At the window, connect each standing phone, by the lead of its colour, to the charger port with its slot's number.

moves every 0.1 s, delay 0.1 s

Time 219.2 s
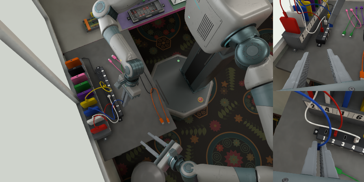C573 R492774315474590465448517584008e475717415 L520759270439557555567500575043e639685235

R482514489512513509500
R479514489509509506500
R478513490504506504500
R478512491
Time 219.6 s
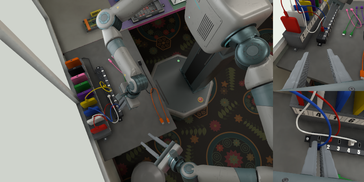C573 R485779311462591482459501591008e480716403 L520759270439557555566500575043e639686235

R483510494500501501500e502499495
hold
hold
hold
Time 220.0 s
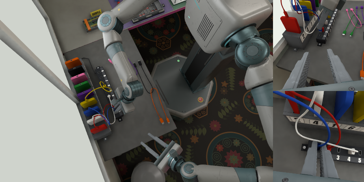C573 R480783309461591484461500592008e481716402 L520759270439557555566500575043e639686235

hold
hold
R501506501
R501513501499500501500
R502516501
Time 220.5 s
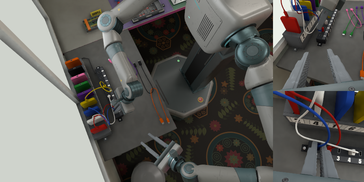C573 R480784309461590484461500592008e481716402 L520759270439557555566500575043e639686235

R501513501
R501510501
R501508501
R501508501
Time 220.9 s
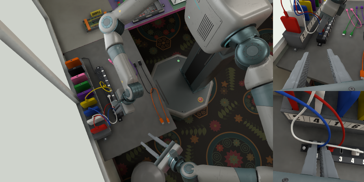C573 R480788309460590483461500592008e482719402 L520759270439557555566500575043e639686235

R501509501
R501511501
R501512501
R501512501
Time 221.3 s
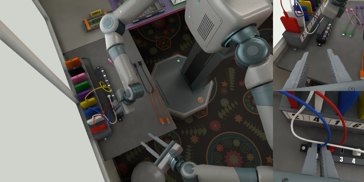C573 R480790309459590483461500592008e483720402 L520759270439557554567500575043e639686235

hold
hold
R501504501
R501500501
R501498501
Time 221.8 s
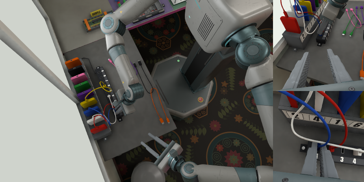C573 R480790309459590483461500592008e483720402 L520759270439557555567500575043e639686235

R501497501
hold
hold
hold
hold
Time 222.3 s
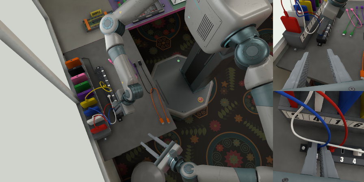C573 R480790309460590483461500592008e483720402 L520759270439557555566500575043e640686235

R502496501
R502495501
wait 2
R502497501
R502498501
hold
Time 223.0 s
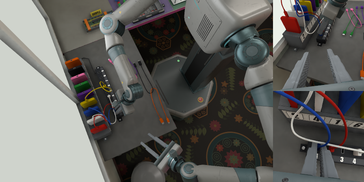C573 R480790309460590483461500592008e483720402 L520759270439557555566500575043e640686235

R502499501499500500511
hold
R501499502500500500500
hold
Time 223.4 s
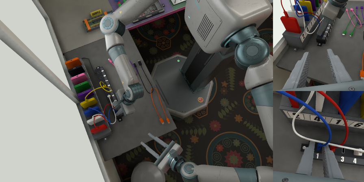C573 R481790309460590483461500592019e483720402 L520759270439557555566500575043e640686235

R500498502 L501500503499501499500
R505491504e498494498 L506503509496504496500
R513482507500500500503 L512507515492506491497
R526478513 L517511520488508487500
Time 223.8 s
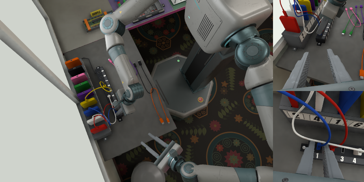C573 R481789309460590483461500592020e482719402 L521760271442560555568500573040e639685235

R539478519 L521514523485509485500
R550482525500498500500e502503500 L522514523483510485500
R555487529500496501500e503506501 L522514523483510485495
R552492531499491502500e500506506 L522514521482510485500
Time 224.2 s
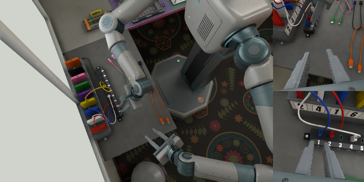C573 R492783314460590482460500592022e482719403 L527764278456575550575500567040e636684234

R544496532499486503500e496505512 L522514522482510486500
R532499530498481503500e491502519 L522514521482511486500
R523501527498479503495e487499524 L521513521482511487495
R518502525498477503500e486496526 L522513521481510487500
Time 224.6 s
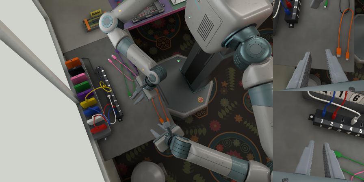C573 R508781324460588474445500584022e480721408 L535770285476591535583500556030e626685233

R516503524498477503500e486495527 L521512521481510488500
R516503524497477503500e485494529 L521513520480510489500
R516503523497477503495 L521516519480510489496
R516502523496477502500 L518527517483509491500
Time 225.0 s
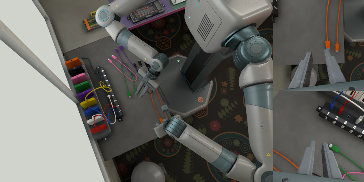C573 R514782332465585461425500566012e475719418 L542774292492598515589500546026e612688233

R517502524496477502500 L514538514486507493500e456522506
R517502524496477502500 L509543509491505496500
R518502524496477502496 L505538505
R518502524496477501500e488489535 L503525502
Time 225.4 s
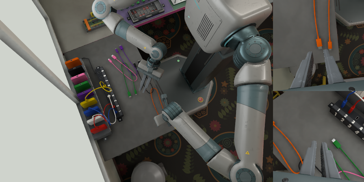C573 R519783339475583449410500544005e471718429 L546787295500600500592500539026e601695235

R518502524496477501500e488487536
R518502524495477501500e489486537
R518503525495477501495e491488538
R518506525495477500500
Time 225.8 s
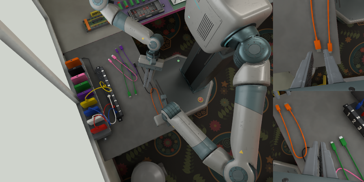C573 R525784346487580441402500522006e469715438 L547791295500600500592500538026e600696236

R517511524496479500500
R513518518497484500500
R508523511 L500499501
R504519506
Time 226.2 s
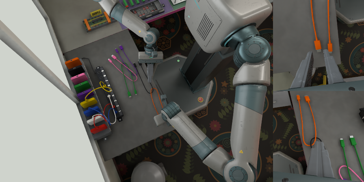C573 R530787353501577436400500498000e468713449 L547791295500600500592500538026e601696236

R501510502500499499500
R501503501
hold
hold
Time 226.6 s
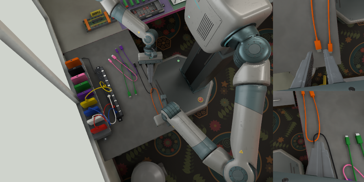C573 R531792354504576436400500495000e469716452 L547791295500600500592500538026e600696236

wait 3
R500501501
hold
R500501501
hold
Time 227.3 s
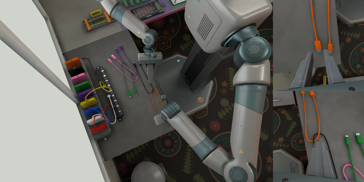C573 R531793354504577436400500495000e469716452 L547791295500600500592500538026e600696236

hold
L501509501500498500500
L501518502500497500500
L501527502500496500500
L501529502500496500500
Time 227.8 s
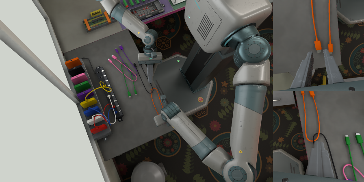C573 R531793354504577436400500495000e469716452 L547795296500600500592500540026e600699236

L501525501
L501518501
L501510501
hold
